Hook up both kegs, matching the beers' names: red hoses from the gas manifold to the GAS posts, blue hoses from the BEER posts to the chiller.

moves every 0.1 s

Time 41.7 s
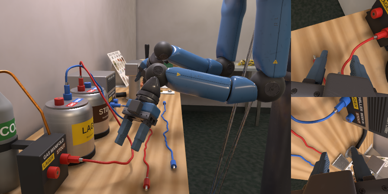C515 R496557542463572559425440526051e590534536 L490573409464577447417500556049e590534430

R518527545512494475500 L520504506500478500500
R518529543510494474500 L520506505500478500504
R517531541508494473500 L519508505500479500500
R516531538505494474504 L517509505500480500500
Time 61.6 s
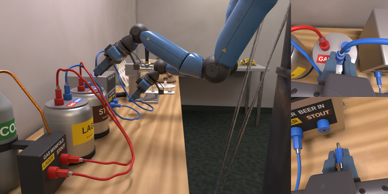C515 R481581562436576510516500599016e599534552 L450536502426566509520509598017e561526462

R484502486500493500500 L477501515510498499500
R489502490500495500500 L484502511507499499500
R493501493500497500500 L490501507504500500500
R497500496 L496501503
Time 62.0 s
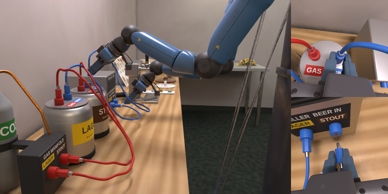C515 R476582558435576506510500600016e594534552 L443537506426566514519500598017e555523464

hold
L501500500
hold
hold
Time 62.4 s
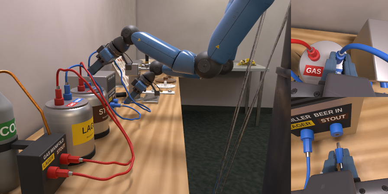C515 R476582558435576506510500600016e594533552 L443537506426566514519500598017e555523464

hold
hold
hold
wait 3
R496499501 L496501501
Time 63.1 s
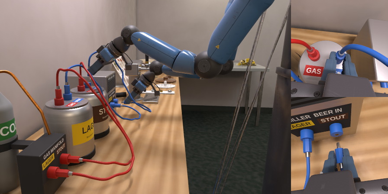C515 R476582558435576506510500600017e594533552 L443537506426566514519500598017e555523464

R493498501500500501500 L493503502
R493498501 L493504502
R495499501 L495504501
R495499501 L497503500501500500500
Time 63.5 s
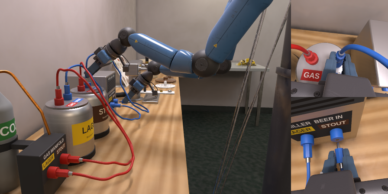C515 R473582558435575506510500600017e592533552 L440539507426566514519500598017e553522465

R494499501 L500505500
R494499500 L501506500
R494499500 L500506500
R493499500 L500507500500500499500
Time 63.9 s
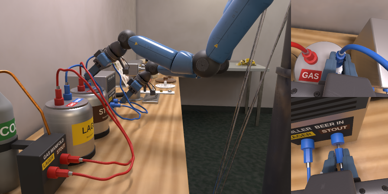C515 R470581558435576506510500600017e589533552 L440541507426566515519499598017e553522464

R492499501500500501500 L500509500
R488499501500500502500 L499512500499499498500
R484498502500500503500 L499517499499499496500
R481498502501500504500 L498520499499500495500
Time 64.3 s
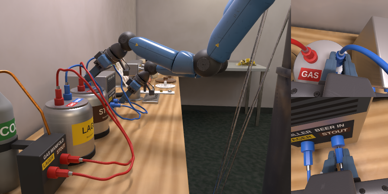C515 R469581559435575506510501600017e586532552 L440543507426566514518500598017e553522464

R479497502501500505500 L498525499499500494500
R475497502 L498528499498500493500
R473497503500500505500 L497528499498500492500
L497528499
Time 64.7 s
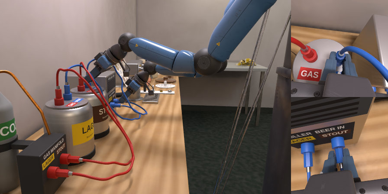C515 R468581559435575506510500599017e584532552 L440544507426566514518500598017e552521465

R475497503
R477497502501500506500
hold
hold
R484498501500500504500 L498519499499500496500
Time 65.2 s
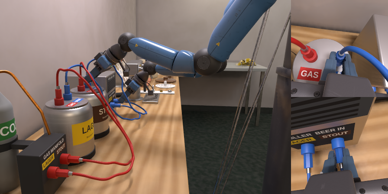C515 R468581559434575506510500599017e584532552 L440544507427567514518500598017e552521465

R492498501500500502500 L498510500500500498500
R498499500500500501500 L499503500500501499500
R502500499500500500500 L499497500500501501500
R503500499500500499500 L498495500
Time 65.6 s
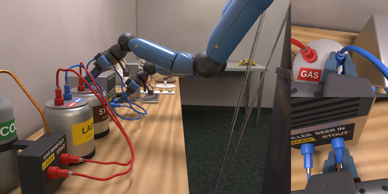C515 R468581559435575506510500599017e586532552 L440544507427566514519499598017e554523464

L498495501500500502500
hold
hold
R502500499500500500516 L499497500501500501516
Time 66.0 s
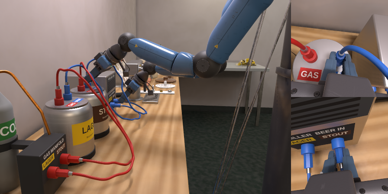C515 R468581559435575506510500599017e586532552 L440544507427566514519500598017e554522464

R500500500 L500499500500500500500
L500499500500500500500
hold
hold
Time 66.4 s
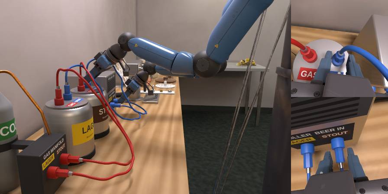C515 R468581559435575507510500599033e586532552 L440544507427567514519499598033e553522464

hold
hold
hold
R508491500 L509494497
R516483500500500500504 L517488495500500500504
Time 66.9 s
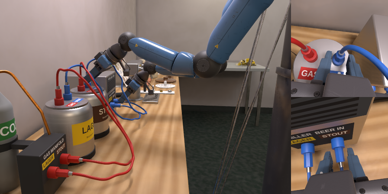C515 R469580559435575506510500599033e587532552 L441543506427567514519499598033e555523464

R523478503 L525485492
R528475508500500500511 L532484489500500500511
R534473513 L538485485
R538471517500500500515 L543487482500500500508
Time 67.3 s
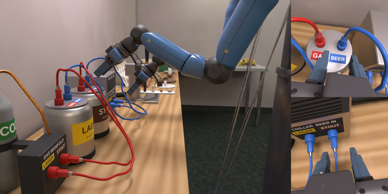C515 R481569562435576506510501599044e599534552 L455536501427567514519499598044e564528460

R539471520 L546490479
R539473521500500500505 L545493478500500500506
R535476519 L540494480
R528481517500500500503 L533495484
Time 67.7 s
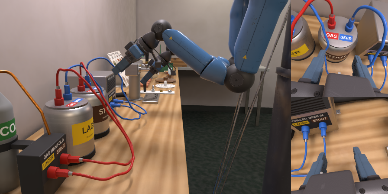C515 R498557571435575506510501599057e612534550 L475532493427566515519499598058e580533452

R520487513 L524497488
R513491509 L515499492
R506495504 L507500496
L502500499500500499503
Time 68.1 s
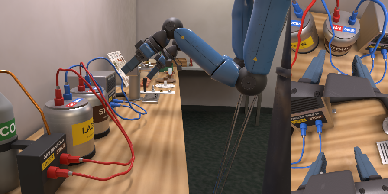C515 R505552575434575506510501600060e615533548 L482531489427566515519499598058e586534449

hold
hold
hold
L500500500500500501503
